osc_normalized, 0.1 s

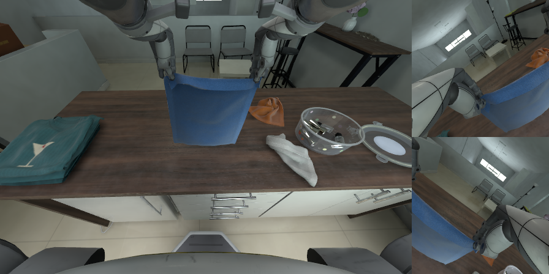R 510 -137 1208, 11 3 -99, 99 7 11, 0, tips 16 36 134, 24 50 134, 8 52 135, -11 51 131. L 503 94 1208, 12 -3 -99, -99 0 -12, 0, tips 19 -49 130, 19 -66 135, 6 -61 134, -11 -59 131. Base. Head 0 49. Camera 133 0 1379, 66 0 -75, 0 -100 0

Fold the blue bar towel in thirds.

[-0.007, -0.002, 0.006, 0.000, 0.000, 0.000, 1.00, 0.000, 0.000, 0.000, 0.000, 0.000, 0.000, 0.000, 0.000, 0.000, 0.000, 0.000, 0.000, -0.007, -0.002, 0.001, 0.000, 0.000, 0.000, 1.00, 0.000, 0.000, 0.000, 0.000, 0.000, 0.000, 0.000, 0.000, 0.000, 0.000, 0.000, 0.000, 0.000, 0.000, 0.000, 0.000, 0.000]
